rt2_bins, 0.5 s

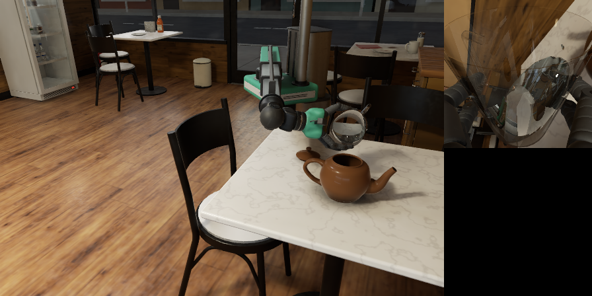R 204 869 915, -95 25 -20, 28 37 -88, 91, tips 18 -53 146, 18 54 146, -18 58 147, -18 -55 147. Camera 891 1688 1332, -29 -86 -43, -95 33 -2

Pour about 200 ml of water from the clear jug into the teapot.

0 128 129 132 121 135 128 101 128 128 128 128 128 128 128 128 128 128 128 128
